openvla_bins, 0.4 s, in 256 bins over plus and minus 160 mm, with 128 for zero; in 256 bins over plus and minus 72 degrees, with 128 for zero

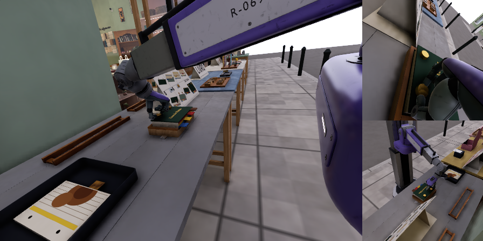R -92 -12 691, 11 92 39, 65 -36 67, 3, tips 17 30 104, 19 64 105, 7 32 71, -8 28 65, -17 31 57. Base. Camera 1107, -12 -91 -39

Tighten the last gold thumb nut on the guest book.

126 128 128 138 206 162 0 128 128 128 128 128 128 128 128 128 128 128 128 128 128 128 128 128 128
